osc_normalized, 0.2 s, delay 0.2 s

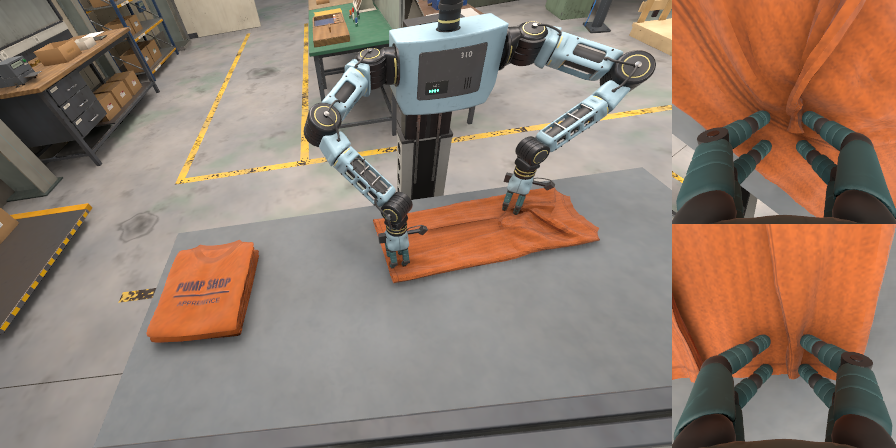R 470 -231 819, 0 0 -100, 100 6 0, 30, tips 19 -22 132, 19 25 131, -19 24 131, -19 -21 131. L 309 206 821, 0 0 -100, 80 -60 0, 32, tips 18 26 131, 19 -22 131, -19 -22 131, -19 22 131. Base. Camera 1086 -352 1635, -70 -6 -71, 6 99 -13

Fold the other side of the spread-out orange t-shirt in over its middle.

[-0.015, -0.001, -0.005, 0.000, 0.000, 0.000, 0.23, 0.000, -0.012, 0.000, 0.000, 0.013, 0.001, 0.000, 0.013, 0.001, 0.000, -0.009, 0.001, -0.011, 0.005, 0.000, 0.000, 0.000, 0.000, 0.20, 0.006, 0.010, 0.000, 0.000, -0.014, 0.000, 0.000, -0.015, 0.000, 0.000, 0.015, 0.000, 0.000, 0.000, 0.000]
